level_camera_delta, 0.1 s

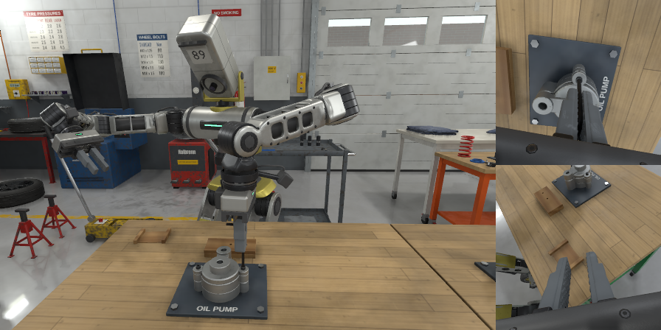R -407 191 714, 68 64 -36, -47 0 -88, 21. L -18 288 481, -1 100 0, -16 0 -99, 5. Base. Camera 404, 0 26 97, 100 1 0

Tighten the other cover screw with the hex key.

R500500500 L500502500500502500495 B500500500
